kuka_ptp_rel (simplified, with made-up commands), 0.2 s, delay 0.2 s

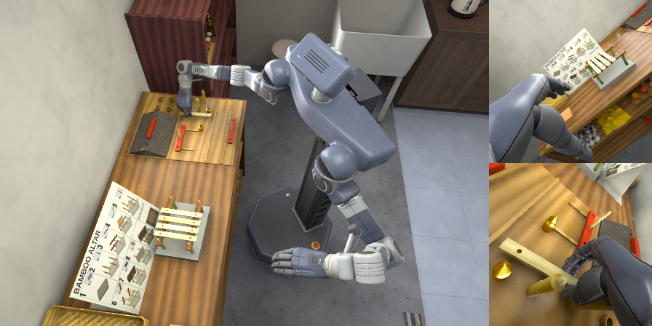R joints 76 63 -65 29 90 -91 -113, 377 -576 37, 0 0 -100, 50 87 0, 15, tips 15 31 124, 24 61 126, 6 61 125, -9 40 59, -21 40 53. L joints 100 70 -38 101 113 -104 -31, 313 407 395, 19 -15 -97, -77 60 -24, 96, tips 15 12 123, 21 -106 124, 4 -106 125, -13 -107 122, -28 -104 102. Torso joints 624. Base. Camera 550 594 1374, -20 -49 -85, -92 38 0

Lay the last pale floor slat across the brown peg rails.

R: PTP_REL {A1 2.08, A2 -1.01, A3 0.66, A4 11.86, A5 -0.44, A6 -1.00, A7 10.03}
R: GRIP(0.4)
R: SET_ring({ring_x -1.0, ring_y 0.7, ring_z -0.4})
L: PTP_REL {A1 -0.07, A2 0.03, A3 -0.04, A4 -0.02, A5 -0.05, A6 0.05, A7 0.03}
